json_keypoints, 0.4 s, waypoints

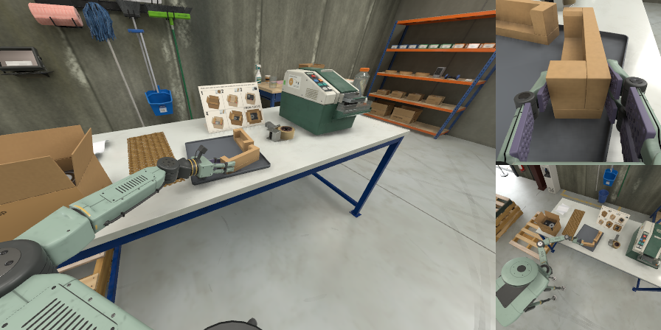R 846 -50 48, 46 -83 -31, -87 -49 0, 53. Base. Head -12 35. Camera 242 -18 456, 80 -17 -57, -21 -98 0
{"arm": {"points": [790.2, 49.8, 85.2, 877.7, -31.9, 47.7, 813.8, -67.7, 47.9]}, "base": [0.0, 0.0, 0.000], "head": [-0.208, 0.610]}

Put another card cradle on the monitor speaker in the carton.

{"arm": {"points": [800.6, 33.1, 204.2, 870.9, -32.7, 126.5, 818.1, -61.8, 126.8]}, "head": [-0.209, 0.610]}
